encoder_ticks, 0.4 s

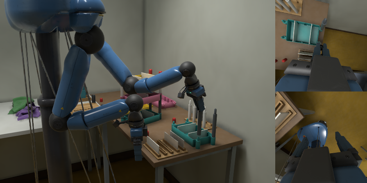R joints 10 -29 139 0 -106 0, 263 -248 97, 7 -1 -100, -17 -99 0, 94. L joints -37 38 79 -19 -101 46, 606 -95 225, 40 10 -91, 25 -97 0, 10. Torso joints 697. Base. Camera 109 -1200 636, 15 95 -27, 99 -16 -1
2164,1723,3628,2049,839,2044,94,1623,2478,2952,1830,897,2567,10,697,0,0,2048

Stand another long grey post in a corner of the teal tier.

2165,1723,3628,2049,839,2043,94,1622,2465,2942,1833,920,2571,0,697,0,0,2048
